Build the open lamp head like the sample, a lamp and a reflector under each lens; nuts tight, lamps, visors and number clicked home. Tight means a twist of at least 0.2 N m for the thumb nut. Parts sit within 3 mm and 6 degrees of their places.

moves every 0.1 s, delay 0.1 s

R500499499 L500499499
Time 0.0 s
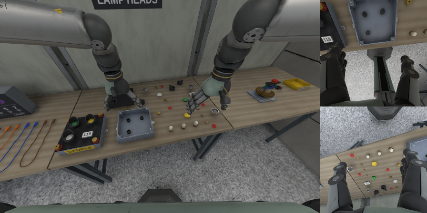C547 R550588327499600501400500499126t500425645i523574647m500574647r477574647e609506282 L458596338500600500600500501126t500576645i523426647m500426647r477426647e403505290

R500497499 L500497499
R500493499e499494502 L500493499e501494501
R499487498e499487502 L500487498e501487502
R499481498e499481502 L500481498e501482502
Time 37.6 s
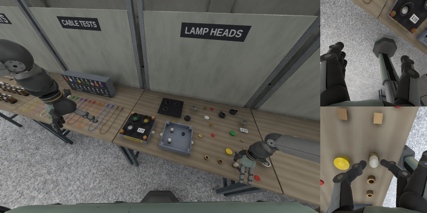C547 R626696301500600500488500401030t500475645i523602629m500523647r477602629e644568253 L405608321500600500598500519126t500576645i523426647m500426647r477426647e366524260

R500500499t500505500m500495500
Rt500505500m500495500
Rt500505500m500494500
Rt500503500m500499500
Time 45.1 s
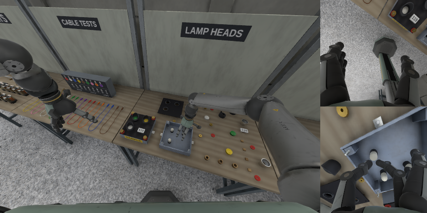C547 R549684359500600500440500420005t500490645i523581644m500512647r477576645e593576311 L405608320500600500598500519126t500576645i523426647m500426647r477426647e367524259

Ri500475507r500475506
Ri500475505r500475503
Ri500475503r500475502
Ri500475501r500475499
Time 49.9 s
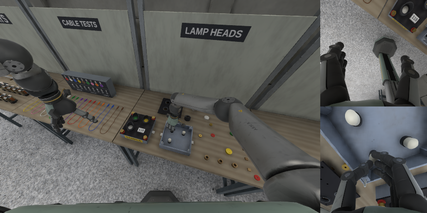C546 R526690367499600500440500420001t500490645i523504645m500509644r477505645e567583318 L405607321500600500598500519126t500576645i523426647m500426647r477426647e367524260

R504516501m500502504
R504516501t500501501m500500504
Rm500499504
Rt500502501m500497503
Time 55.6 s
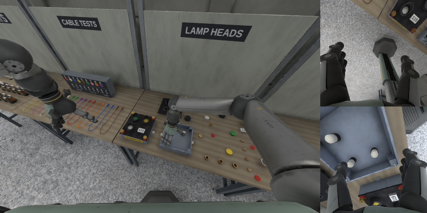C547 R521679343500600500440500420126t500427646i523571647m500571647r477571647e581578315 L405608320500600500598500519126t500576645i523426647m500426647r477426647e367524259

R542491488t500510500i500490500m500489500r500490500
R552500485t500509500i500490500m500489500r500490500
R555503485500501500500t500508500i500489500m500489500r500489500
R553503485t500506500i500489500m500489500r500489500
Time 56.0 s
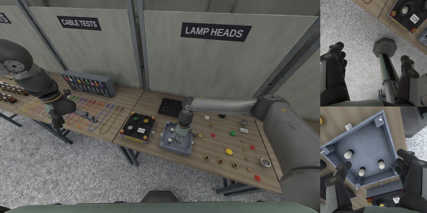C547 R539676338500600500439500421102t500438646i523559647m500558647r477559647e597575310 L405608320500600500598500519126t500576645i523426647m500426647r477426647e367524259

R553502485500501500500t500506499i500489500m500489500r500489500
R552502484t500506499i500490500m500496500r500490500e540492472
R553503484499501500500t500507499i500496500m500495500r500496500
R553502485t500508500i500496500m500496500r500496500
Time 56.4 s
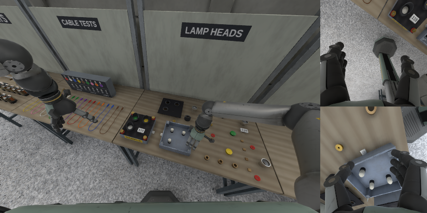C547 R565678331500600500438500422084t500446645i523546647m500548647r477546647e619572295 L405608320500600500598500519126t500576645i523426647m500426647r477426647e367524259

R553502485500501500500t500502500i500499500m500499500r500499500
R553503486t500509501i500493500m500494500r500493500
R553503485500501500500t500500499i500499500m500499500r500499500
R553503485t500503500
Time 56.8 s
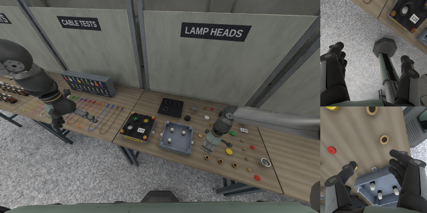C547 R588679325500600500437500422074t500452645i523542647m500543647r477542647e632570280 L405607321500600500598500519126t500576645i523426647m500426647r477426647e366524259

R554503485500501500500t500505500i500499500m500498500r500499500
R553502485500501500500t500518498i500491499m500491499r500491499
R552502486500501500500t500502500i500501500m500501500r500501500e514491471
R551502486500501500500i500503500m500503500
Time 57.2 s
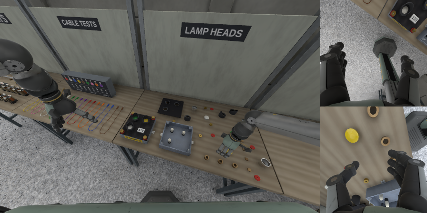C547 R608680320500600500436500423062t500460645i523539647m500539646r477539646e639568268 L405607321500600500598500519126t500576645i523426647m500426647r477426647e366524260

R552502486
R553503485500501500500
R553502485
R551502485500501499500
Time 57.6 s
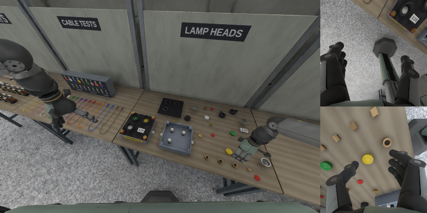C547 R634682313499600500435499424071t500455645i523543647m500543647r477544647e644566254 L405607321500600500598500519126t500576645i523426647m500426647r477426647e366524260

R552502485
R554502486500501500500
R552502486500501500500
R550502486
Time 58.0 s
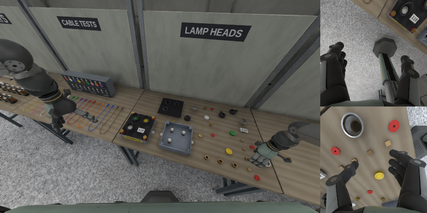C547 R655683307499600499434499425071t500455645i523544647m500544647r477544647e645565250 L405607321500600500598500519126t500576645i523426647m500426647r477426647e366524260

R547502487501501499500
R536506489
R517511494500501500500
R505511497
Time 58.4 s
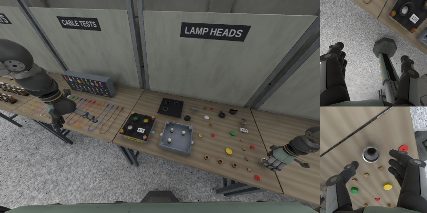C547 R672685303500600500433500425071t500455645i523544647m500544647r477544647e644566250 L405607321500600500598500519126t500576645i523426647m500426647r477426647e366524260

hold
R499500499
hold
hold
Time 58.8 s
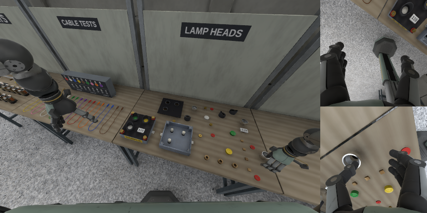C547 R673688302500600500433499426071t500455645i523544647m500544647r477544647e644568252 L405607321500600500598500519126t500576645i523426647m500426647r477426647e366524260

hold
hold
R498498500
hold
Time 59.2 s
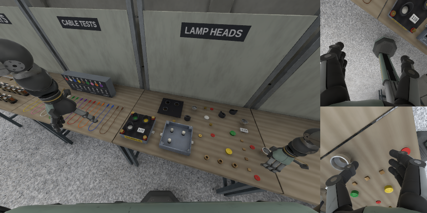C547 R673688302500600500433500426071t500455645i523544647m500544647r477544647e644568252 L405607321500600500598500519126t500576645i523426647m500426647r477426647e366524260

hold
hold
R499490499t500501500r500499500
R499480499
R499471499
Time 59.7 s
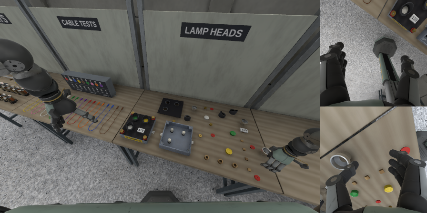C547 R673685303500600500433500426071t500455645i523544647m500544647r477544647e645566249 L405607321500600500598500519126t500576645i523426647m500426647r477426647e366524260

R499466499
R499470499
R499477499
R500487500
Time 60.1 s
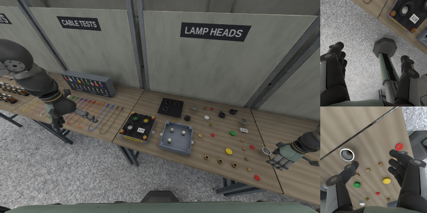C547 R673673303500600500433500426071t500455645i523544647m500544647r477543647e646563245 L405607321500600500598500519126t500576645i523426647m500426647r477426647e366524260

hold
hold
hold
B501499500
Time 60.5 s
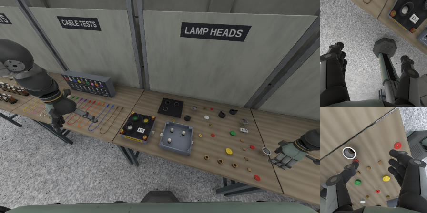C547 R673670303500600500433500426071t500455645i523544647m500544647r477543647e646563244 L405607321500600500598500519126t500576645i523426647m500426647r477426647e366524260

B507493498
R499499499 B517483495
B525474493
B526473492
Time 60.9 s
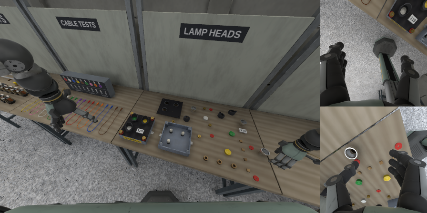C546 R674669304500600500433500426071t500455645i523544647m500544647r477543647e648563246 L406608322501600500598499519126t500576645i523426647m500426647r477426647e369524262

B520480494
hold
R494493493501500499500
hold
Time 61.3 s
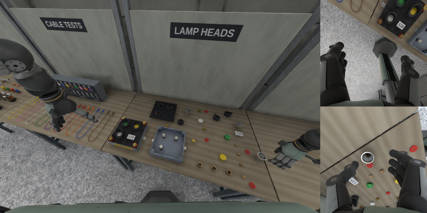C547 R671673301499600499433498426071t500455645i523544647m500544647r477543647e642562240 L404607320499600499598501519126t500576645i523426647m500426647r477426647e362524256

hold
hold
hold
hold
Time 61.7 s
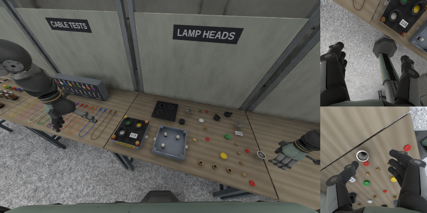C546 R674669304500600500433500426071t500455645i523544647m500544647r477543647e648563246 L406608322500600500598499519126t500576645i523426647m500426647r477426647e368524262

hold
hold
hold
R499500509t500499500r500501500
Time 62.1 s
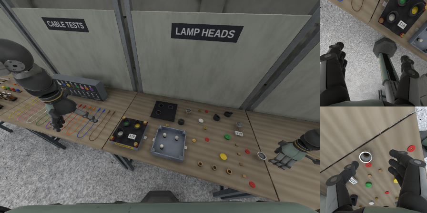C547 R672671302500600500433499426071t500455645i523544647m500544647r477543647e645563242 L405607320500600500598500519126t500576645i523426647m500426647r477426647e365524259

R504507523 L499500500
R505518527
R505525520
R503524510
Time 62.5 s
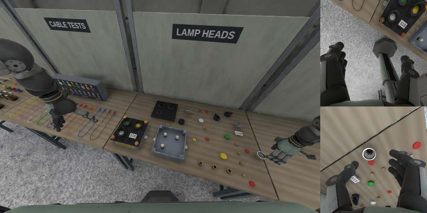C547 R674676311500600500433500426071t500455645i523544647m500544647r477544647e643567257 L405608321500600500598500519126t500576645i523426647m500426647r477426647e367524260

R501518501
R499515497
R498513497
R499508499
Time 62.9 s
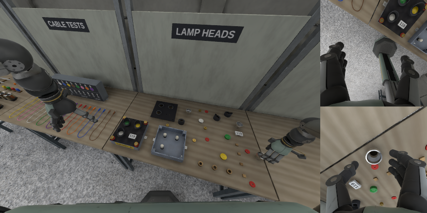C547 R675685313500600500433500426071t500455645i523544647m500544647r477544647e641571261 L405607321500600500598500519126t500576645i523426647m500426647r477426647e366524260

hold
R499500500
hold
hold
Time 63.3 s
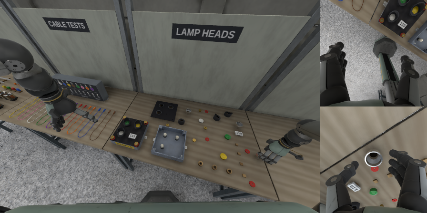C547 R675686313500600500433500426071t500455645i523544647m500544647r477544647e641572261 L405607321500600500598500519126t500576645i523426647m500426647r477426647e366524260

hold
hold
R500498499 L499500499
hold
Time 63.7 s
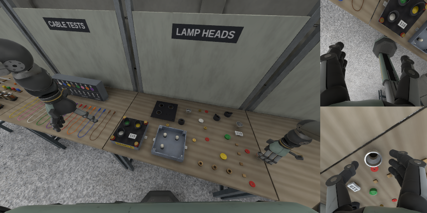C547 R675686313500600500433500426071t500455645i523544647m500544647r477544647e641571261 L405607321500600500598500519126t500576645i523426647m500426647r477426647e366524260

hold
hold
hold
R497502500t500503500i500497500m500497500r500497500
R496507501t500504500i500495500m500495500r500495500
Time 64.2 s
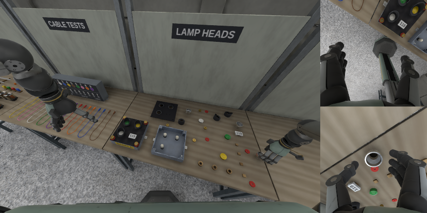C547 R675686313500600500433500426071t500455645i523544647m500544647r477544647e641571261 L405607321500600500598500519126t500576645i523426647m500426647r477426647e366524260

R497512501t500504500
R499514500t500505500i500495500m500495500r500495500
R499512500t500505500i500495500m500495500r500495500
R499508499t500505500
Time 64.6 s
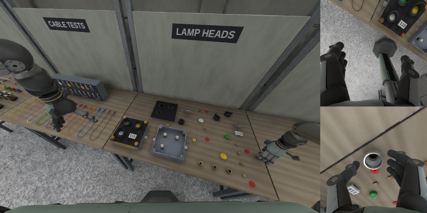C547 R674691314500600500433500426063t500458645i523539647m500539647r477539647e640574263 L405607321500600500598500519126t500576645i523426647m500426647r477426647e366524260

R499503498
R499500498t500501500i500499500m500499500
Rt500501500
hold
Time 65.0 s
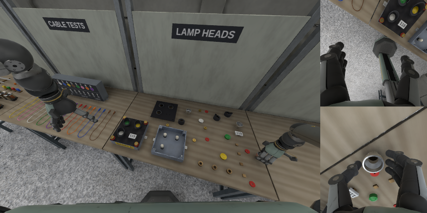C547 R674694313500600500433500426056t500462645i523535647m500535647r477536647e639576264 L405607321500600500598500519126t500576645i523426647m500426647r477426647e366524260

hold
hold
R500499500
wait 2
R499499499
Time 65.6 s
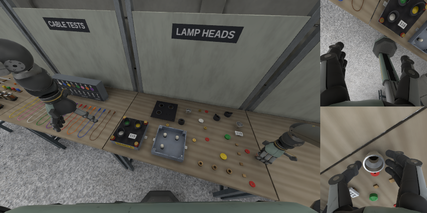C547 R674694314500600500433500426055t500462645i523535647m500535647r477536647e639576265 L405607321500600500598500519126t500576645i523426647m500426647r477426647e366524260

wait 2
Rt500504500i500496500m500496500r500496500
Rt500505500i500495500m500495500r500495500
Rt500505500i500495500m500495500r500495500
Rt500506500i500495500m500495500r500494500
Rt500506500i500495500m500495500r500494500
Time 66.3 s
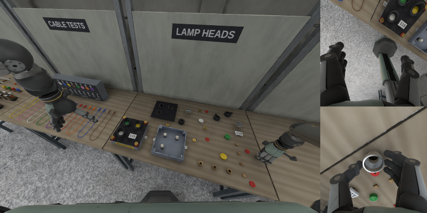C547 R674694314500600500433500426047t500466645i523531647m500532647r477531647e639576265 L405607321500600500598500519126t500576645i523426647m500426647r477426647e366524260

Rt500500499i500494500m500499500r500494500
Ri500494500r500494500
Ri500494500r500494500
Ri500494500m500499500r500494500
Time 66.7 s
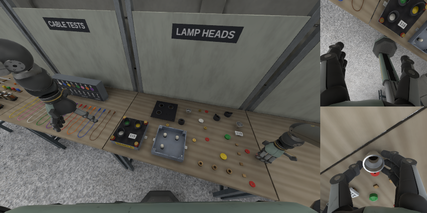C547 R674694314500600500433500426047t500467645i523525647m500532647r477524647e639576265 L405607321500600500598500519126t500576645i523426647m500426647r477426647e366524260

Ri500494500r500494500
Ri500494500r500494500
Rt500500501i500500499r500497499
Rt500507499i500497499m500496499r500497499
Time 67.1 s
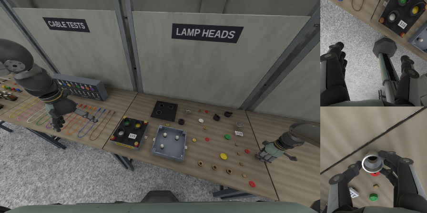C547 R674694314500600500433500426048t500465645i523520647m500531647r477519647e639576265 L405607321500600500598500519126t500576645i523426647m500426647r477426647e366524260

Rt500514497i500495498m500493498r500496498
Rt500516496i500493498m500492498r500494498
Rt500512497i500494498m500495499r500495498
R499496499i500493498m500494499r500494498
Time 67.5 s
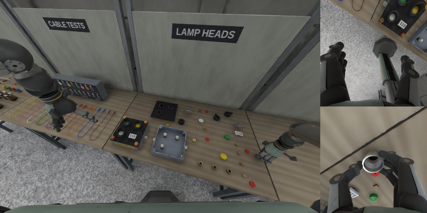C547 R674694314500600500433500426044t500467644i523520647m500529647r477518647e639576265 L405607321500600500598500519126t500576645i523426647m500426647r477426647e366524260

R499491499
R493486500
R482482503
R469483507
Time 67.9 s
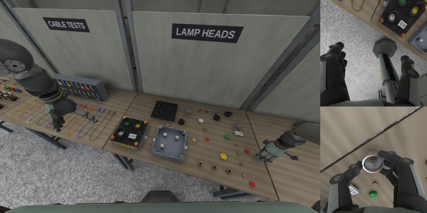C547 R672690314500600500433500426044t500467644i523520647m500529647r477518647e640574263 L405607321500600500598500519126t500576645i523426647m500426647r477426647e366524260

R456488510
R449492512
R448494512
R449494512e497496509
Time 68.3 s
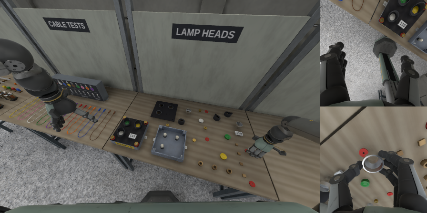C547 R654685319500600500433500426044t500467644i523520647m500529647r477518647e642570260 L405607321500600500598500519126t500576645i523426647m500426647r477426647e366524260

R448494512e496498513
R449494512
R448494511
R449493512
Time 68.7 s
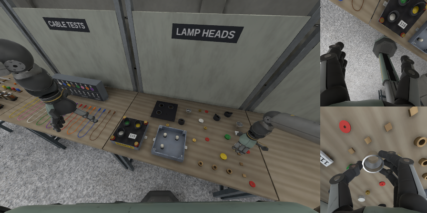C547 R631683325500600500433500426044t500467644i523520647m500529647r477518647e640570263 L405607321500600500598500519126t500576645i523426647m500426647r477426647e366524260

R448494512
R449495512
R449495512
R449494512e483504529
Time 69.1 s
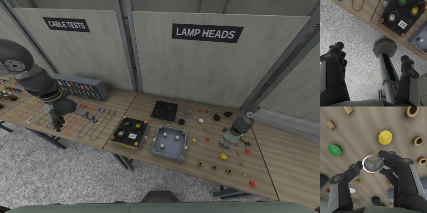C547 R609681331500600500433500426044t500467644i523520647m500529647r477518647e637572272 L405607321500600500598500519126t500576645i523426647m500426647r477426647e366524260

R450494512e481503530
R450494512e478504531
R449494512
R449494512
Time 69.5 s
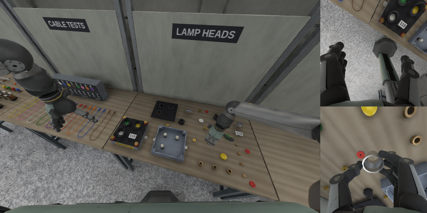C547 R584679337500600500433500426044t500467644i523520647m500529647r477518647e626574287 L405607321500600500598500519126t500576645i523426647m500426647r477426647e366524259

R449494512
R450494512
R450494512
R449494512
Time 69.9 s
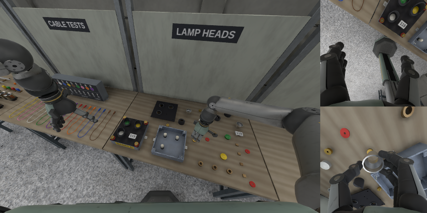C547 R562677343500600499433499426044t500467644i523520647m500529647r477518647e613577299 L405608321500600500598500519126t500576645i523426647m500426647r477426647e367524259

R449494512e460499528
R449494512e457492528
R449494512e454493526
R449494512e452498522
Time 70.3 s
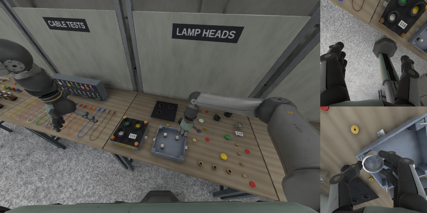C547 R542675348499600499433499426044t500467644i523520647m500529647r477518647e601576308 L405607321500600500598500519126t500576645i523426647m500426647r477426647e367524259

R450494512e451495519
R452495511501500500500e449491517
R452497512
R463505509
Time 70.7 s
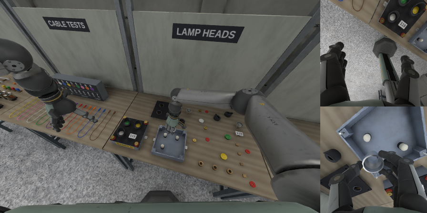C547 R520673353500600500433500426044t500467644i523520647m500529647r477518647e580573316 L405607321500600500598500519126t500576645i523426647m500426647r477426647e367524259

R482516504
R497517500t500513497m500493498
R503509498r500493498
hold
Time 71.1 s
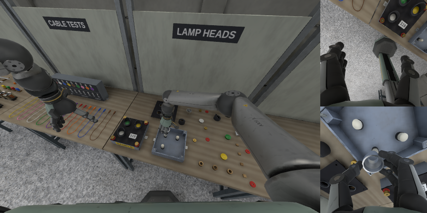C547 R513678356500600500433500426044t500467644i523520647m500529646r477518647e569576318 L406607320500600500598500519126t500576645i523426647m500426647r477426647e367524259

Rm500493499
hold
hold
hold
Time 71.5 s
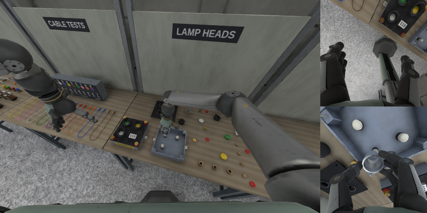C547 R513678355500600500433500426044t500467644i523520647m500529647r477518647e569576318 L405608321500600500598500519126t500576645i523426647m500426647r477426647e367524259

hold
hold
R501500498
R499501496
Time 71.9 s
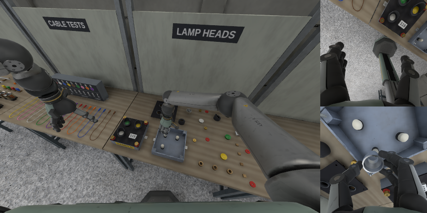C547 R513678355500600500433500426044t500467644i523520647m500529647r477518647e569576318 L405607320500600500598500519126t500576645i523426647m500426647r477426647e367524259

R497501495
R497502496
R499507498
R501514499
